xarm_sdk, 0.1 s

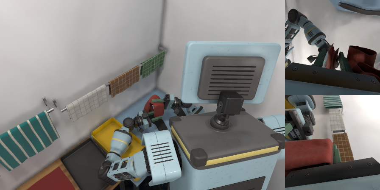R 473 144 291, 16 98 9, -16 -6 98, 5. L 442 111 191, 17 -98 5, 99 17 0, 40. Base. Camera -265 391 1099, 70 -17 -70, -21 -98 2
right.set_servo_cartesian([473.1, 143.6, 291.4, 85.0, 8.7, 169.9])
right.set_gripper_position(35)
left.set_servo_cartesian([441.9, 110.7, 190.6, -4.1, 87.3, -84.3])
left.set_gripper_position(308)
base.move(0.0, 0.0, 0.0)

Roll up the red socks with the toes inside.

right.set_servo_cartesian([473.3, 143.6, 291.3, 85.0, 8.8, 169.9])
left.set_servo_cartesian([442.1, 104.4, 190.7, -6.6, 87.4, -86.6])
